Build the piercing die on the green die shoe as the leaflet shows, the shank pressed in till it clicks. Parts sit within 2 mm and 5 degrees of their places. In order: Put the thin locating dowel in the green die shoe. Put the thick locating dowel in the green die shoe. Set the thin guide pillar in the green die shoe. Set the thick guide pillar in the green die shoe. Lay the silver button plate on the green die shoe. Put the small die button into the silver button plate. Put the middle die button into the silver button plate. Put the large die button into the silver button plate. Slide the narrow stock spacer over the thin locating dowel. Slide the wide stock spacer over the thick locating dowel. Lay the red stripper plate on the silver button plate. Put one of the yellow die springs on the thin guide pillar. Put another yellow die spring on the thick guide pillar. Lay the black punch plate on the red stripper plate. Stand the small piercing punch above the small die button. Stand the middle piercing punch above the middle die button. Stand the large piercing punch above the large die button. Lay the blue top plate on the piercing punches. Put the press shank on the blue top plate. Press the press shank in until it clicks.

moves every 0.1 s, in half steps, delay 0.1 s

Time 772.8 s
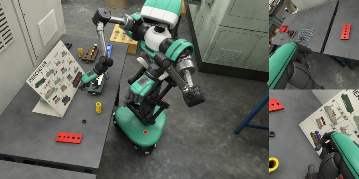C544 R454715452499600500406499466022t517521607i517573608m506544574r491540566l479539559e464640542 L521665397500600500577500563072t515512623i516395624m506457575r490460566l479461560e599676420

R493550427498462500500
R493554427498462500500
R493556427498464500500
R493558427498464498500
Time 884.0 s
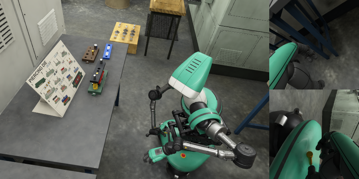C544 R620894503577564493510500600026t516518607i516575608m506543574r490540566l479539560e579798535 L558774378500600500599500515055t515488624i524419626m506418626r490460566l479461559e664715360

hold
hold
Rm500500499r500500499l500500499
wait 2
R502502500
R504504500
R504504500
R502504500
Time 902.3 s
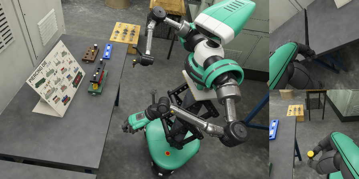C544 R520696507450581530552501585000t516538624i516558625m507545562r490543555l478542550e549629544 L520701380500600500599500515055t515488624i524419626m506418626r490460566l479461559e627669361

B543490500
B543490500
B543490500
B543490500
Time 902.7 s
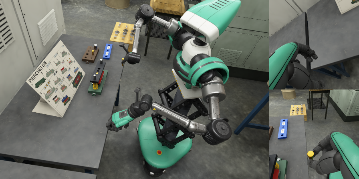C544 R501696509450581530552500585000t516538624i516558625m507545562r490543555l478542550e530629545 L501701382500600500599500515055t515488624i524419626m506418626r490460566l479461559e608669362

B543490500
B542490501
B541490500
B540491500
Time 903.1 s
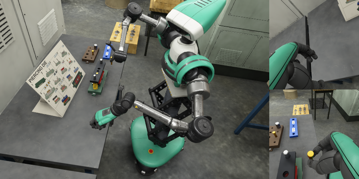C544 R480696510450581530552500585000t516538624i516558625m507545562r490543555l478542550e507629547 L480701383500600500599500515055t515488624i524419626m506418626r490460566l479461559e585669364

B538491500
B535492501
B533492500
B531493500
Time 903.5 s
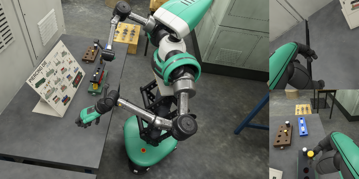C544 R466696511450581530552500585000t516538624i516558625m507545562r490543555l478542550e495629548 L466701384500600500599500515055t515488624i524419626m506418626r490460566l479461559e573669365

B528494500
B525494500
B522495500
B519496500
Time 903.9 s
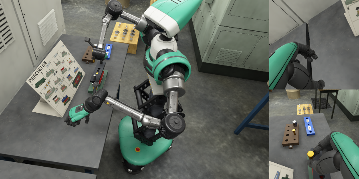C544 R454696512450581530552500585000t516538624i516558625m507545562r490543555l478542550e482629549 L454701385500600500599500515055t515488624i524419626m506418626r490460566l479461559e560669366

B515497500
B511497500
B507498500
B504499500
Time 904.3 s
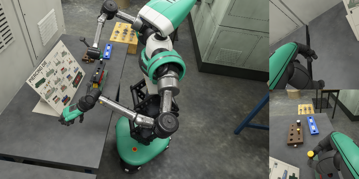C544 R447696512450581530552500585000t516538624i516558625m507545562r490543555l478542550e475629549 L448701386500600500599500515055t515488624i524419626m506418626r490460566l479461559e553669366

hold
hold
hold
hold
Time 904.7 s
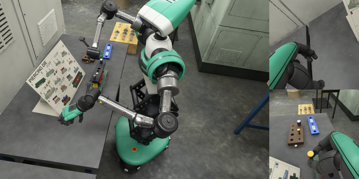C544 R447696513450581530552500585000t516538624i516558625m507545562r490543555l478542550e474629549 L447701386500600500599500515055t515488624i524419626m506418626r490460566l479461559e552669366

hold
R513502494e504490486
R528504485502500500500e510476471
R539506479e513472463
R541506477e513476463
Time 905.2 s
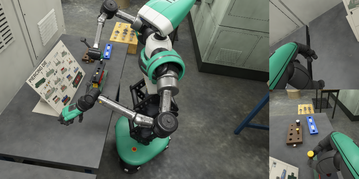C544 R450697511450581530552500586000t516538624i516558625m507545562r490543555l478542550e475626547 L447701386500600500599500515055t515488624i524419626m506418626r490460566l479461559e552669366

R539510479502502500500e508488469
R536514482
R530522484
R526530485502500498500
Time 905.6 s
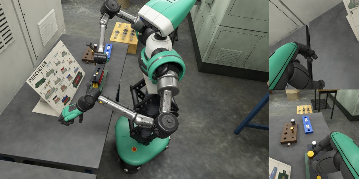C544 R458699506450581532552499585000t516538624i516558625m507545562r490543555l478542550e476624539 L447701386500600500599500515055t515488624i524419626m506418626r490460566l479461559e552669366

R515532492
R504530497
R500518500
hold
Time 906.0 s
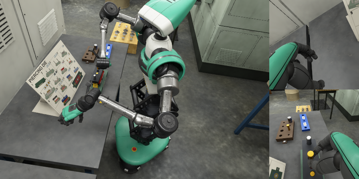C544 R462706504450580533553498585000t516538624i516558625m507545562r490543555l478542550e475627535 L447701386500600500599500515055t515488624i524419626m506418626r490460566l479461559e552669366

hold
hold
R502504502498500500500
R503510504
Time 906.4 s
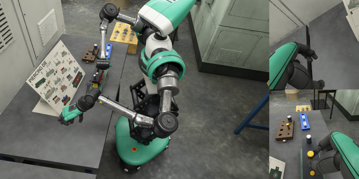C544 R462707504451581532553498585000t516538624i516558625m507545562r490543555l478542550e475628535 L447701386500600500599500515055t515488624i524419626m506418626r490460566l479461559e552669366

R503512504498500500500
R500510502
R500508500
R500508500
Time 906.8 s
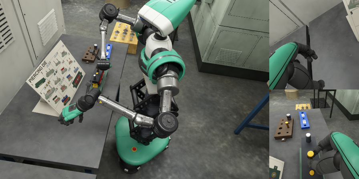C544 R462709505451581531553499585000t516538624i516558625m507545562r490543555l478542550e475629536 L447701386500600500599500515055t515488624i524419626m506418626r490460566l479461559e552669366

hold
hold
hold
R500502500
R500504500498500502500
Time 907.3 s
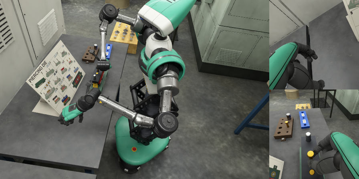C544 R462710505451581531553499585000t516538624i516558625m507545562r490543555l478542550e475630535 L447701386500600500599500515055t515488624i524419626m506418626r490460566l479461559e552669366

R500506500
R500508500
R500510500
R500510500
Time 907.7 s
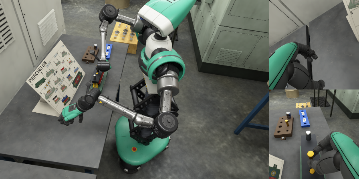C544 R462712505450581531553500585000t516538624i516558625m507545562r490543555l478542550e474630535 L447701386500600500599500515055t515488624i524419626m506418626r490460566l479461559e552669366

R500510500
R500508500
R500508500
R502508500
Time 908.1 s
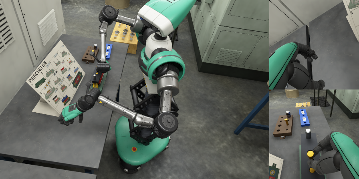C544 R462714505450581531553500585000t516538624i516558625m507545562r490543555l478542550e474632535 L447701386500600500599500515055t515488624i524419626m506418626r490460566l479461559e552669366

hold
R500502500
hold
hold
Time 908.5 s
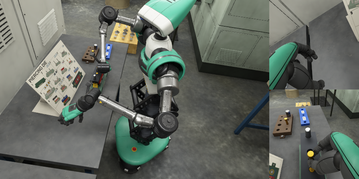C544 R462715505450581531553500585000t516538624i516558625m507545562r490543555l478542550e474632534 L447701386500600500599500515055t515488624i524419626m506418626r490460566l479461559e552669366

Rt501507498i501493498
Rt500502499i500498499
Rt500499500i500501500
Rt500499500i500501500
